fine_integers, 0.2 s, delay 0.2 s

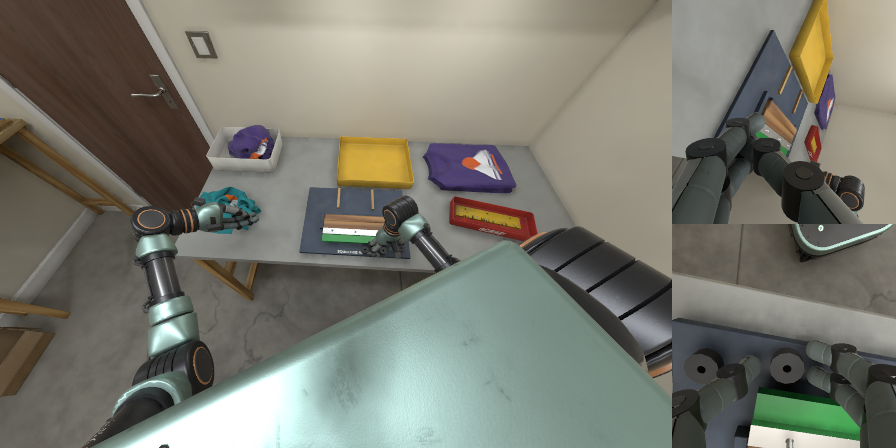R 356 -330 833, 0 0 -100, 25 97 0, 36, tips 0 -27 146, 12 26 147, -12 26 147. L 573 36 1008, 18 -85 -50, 10 -49 87, 0, tips 0 -27 138, 12 -24 155, -12 -20 154. Base. Camera 116 -30 1554, 48 -22 -85, -42 -91 0
35625,-32978,83306,-3891,-31162,4,3571,0,-2700,14562,1152,2566,14673,-1151,2596,14679,57259,3584,100781,20836,2183,1262,0,0,-2722,13828,1151,-2421,15506,-1152,-2018,15410,0,0,0

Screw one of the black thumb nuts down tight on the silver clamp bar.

35626,-32972,83309,-3889,-31151,-1,1870,0,-1654,14569,1151,1801,14675,-1152,1591,14690,57251,3592,100781,20828,2183,1259,0,0,-3532,13153,1152,-1854,15559,-1151,-1440,15386,-4,-18,5
